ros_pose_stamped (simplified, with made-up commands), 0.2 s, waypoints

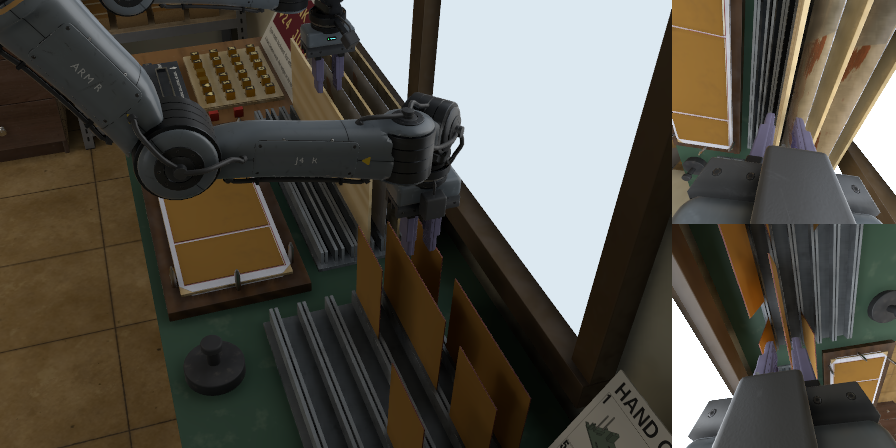R 553 -228 246, 0 0 -100, -100 0 0, 24. L 566 279 238, 0 0 -100, 100 1 0, 27. Base. Camera 165 -1049 1021, 23 74 -64, 95 -30 0
right_pose: {position: {x: 0.5533, y: -0.2281, z: 0.2460}, orientation: {x: 0.707, y: -0.707, z: 0.000, w: 0.001}}
right_gripper: {position: 0.0237}
left_pose: {position: {x: 0.5665, y: 0.2792, z: 0.2382}, orientation: {x: 0.703, y: 0.711, z: -0.002, w: 0.001}}
left_gripper: {position: 0.0272}
base: {forward: 0.0000, left: 0.0000, turn_left: 0.000}

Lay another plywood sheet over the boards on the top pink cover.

right_pose: {position: {x: 0.5531, y: -0.2281, z: 0.2459}, orientation: {x: 0.707, y: -0.707, z: 0.000, w: 0.001}}
left_pose: {position: {x: 0.5656, y: 0.2811, z: 0.2199}, orientation: {x: 0.703, y: 0.711, z: -0.001, w: 0.001}}
base: {forward: -0.0001, left: 0.0002, turn_left: 0.000}
